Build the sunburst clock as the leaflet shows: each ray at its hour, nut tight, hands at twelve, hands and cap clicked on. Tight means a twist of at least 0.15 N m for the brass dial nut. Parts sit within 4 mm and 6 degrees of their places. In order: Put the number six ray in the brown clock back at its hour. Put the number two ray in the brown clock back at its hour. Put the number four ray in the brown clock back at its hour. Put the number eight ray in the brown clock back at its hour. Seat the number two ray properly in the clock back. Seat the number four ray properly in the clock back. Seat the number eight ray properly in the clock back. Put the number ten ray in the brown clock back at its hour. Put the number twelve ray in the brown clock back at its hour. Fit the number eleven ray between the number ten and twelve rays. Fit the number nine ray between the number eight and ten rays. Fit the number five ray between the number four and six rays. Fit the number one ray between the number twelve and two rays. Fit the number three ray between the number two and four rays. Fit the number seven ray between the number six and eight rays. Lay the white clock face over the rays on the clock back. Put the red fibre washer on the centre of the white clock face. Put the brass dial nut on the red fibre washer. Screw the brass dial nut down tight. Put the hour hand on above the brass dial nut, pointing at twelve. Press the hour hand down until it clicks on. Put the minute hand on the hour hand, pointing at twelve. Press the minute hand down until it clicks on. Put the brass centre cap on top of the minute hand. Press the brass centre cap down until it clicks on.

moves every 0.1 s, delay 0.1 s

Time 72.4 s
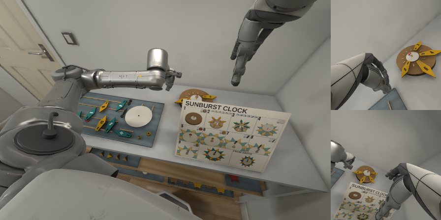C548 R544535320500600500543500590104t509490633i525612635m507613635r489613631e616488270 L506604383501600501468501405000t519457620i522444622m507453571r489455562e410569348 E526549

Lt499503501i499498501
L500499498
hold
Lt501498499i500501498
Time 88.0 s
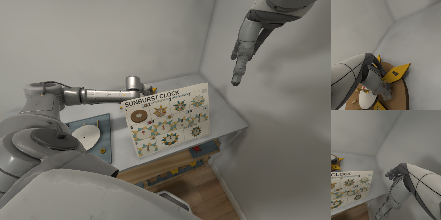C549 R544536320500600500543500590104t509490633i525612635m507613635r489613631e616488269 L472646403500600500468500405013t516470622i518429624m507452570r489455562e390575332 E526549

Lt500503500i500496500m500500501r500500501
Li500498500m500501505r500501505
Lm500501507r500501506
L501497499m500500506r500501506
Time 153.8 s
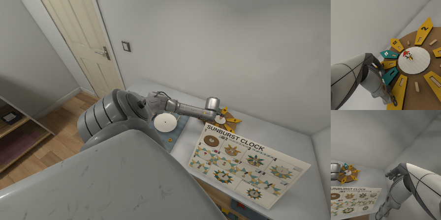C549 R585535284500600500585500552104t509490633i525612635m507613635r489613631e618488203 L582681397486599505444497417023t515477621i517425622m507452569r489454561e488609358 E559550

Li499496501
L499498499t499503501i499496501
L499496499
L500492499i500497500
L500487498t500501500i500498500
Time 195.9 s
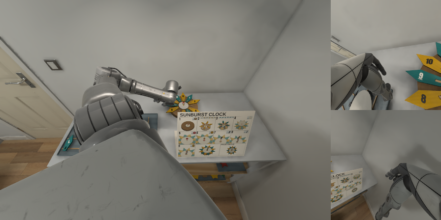C549 R586535284500600500585500552104t509490633i525612635m507613635r489613631e619488202 L490665407497600492574497432015t516472622i518427624m507453580r489457571e434580366 E559550

L495510497
L499503499
hold
hold
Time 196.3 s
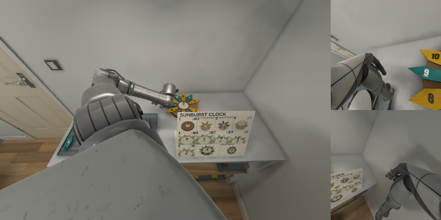C549 R586536284500600500585500552104t509490633i525612635m507613635r489613631e618488202 L487669406497600491573496432015t516472622i518427624m507453580r489457571e432581364 E559550

hold
hold
hold
L500499500
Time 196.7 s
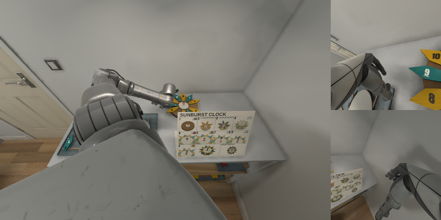C549 R586535284500600500585500552104t509490633i525612635m507613635r489613631e619488202 L488669406497600491573496432015t516472622i518427624m507453580r489457571e432581364 E559550

hold
hold
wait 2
B500499506
B501498516
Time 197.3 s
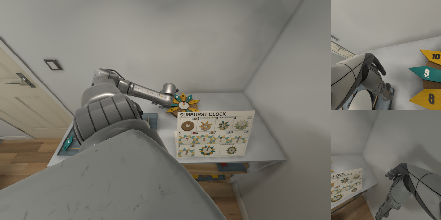C549 R586535284500600500585500552104t509490633i525612635m507613635r489613631e618488202 L487669407497600491573496432015t516472622i518427624m507453580r489457571e432581364 E559550

B503497527
B504497538
B504496548
B504494557
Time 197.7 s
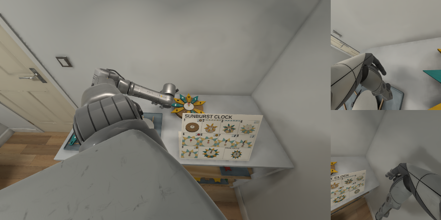C549 R586535284500600500585500552104t509490633i525612635m507613635r489613631e618488202 L487669407497600491573497432015t516472622i518427624m507453580r489457571e432581364 E559550

B505493564
B506493570
B507493575
B507493577
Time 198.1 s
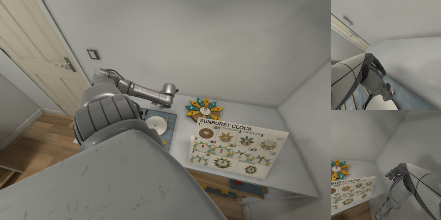C549 R586535283500600500585500552104t509490633i525612635m507613635r489613631e618488202 L487669407497600491573496432015t516472622i518427624m507453580r489457571e432581364 E559550

B507493578
B507493576
B506493574
B506493569
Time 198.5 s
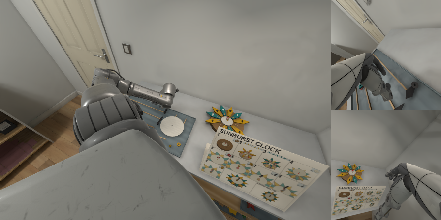C549 R586535284500600500585500552104t509490633i525612635m507613635r489613631e618488202 L487669407497600491573496432015t516472622i518427624m507453580r489457571e432581364 E559550

B505494563
B504495556
B504495546
B504496536
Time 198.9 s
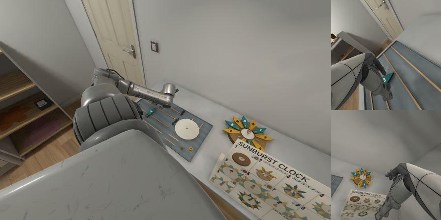C549 R586535283500600500585500552104t509490633i525612635m507613635r489613631e618488202 L487669407497600491573496432015t516472622i518427624m507453580r489457571e432581364 E559550

B502498526
B501499515
hold
hold
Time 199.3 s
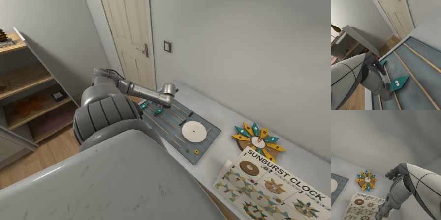C549 R586535283500600500585500552104t509490633i525612635m507613635r489613631e618488202 L487669407497600491573496432015t516472622i518427624m507453580r489457571e432581364 E559550

hold
hold
hold
hold
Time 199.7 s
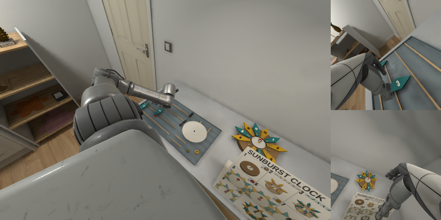C549 R586535284500600500585500552104t509490633i525612635m507613635r489613631e618488202 L487669407497600491573496432015t516472622i518427624m507453580r489457571e432581364 E559550

hold
E493500
E471498
E441496
E419495
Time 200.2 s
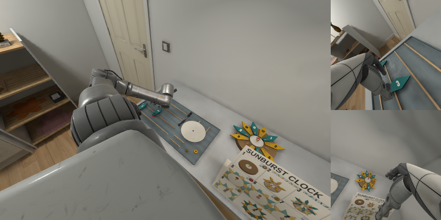C549 R584535286500600500583500555104t509490633i525612635m507613635r489613631e619488206 L481669406497600491576496435015t516472622i518427624m507453580r489457571e427581361 E557550

E418495
E439496
hold
hold
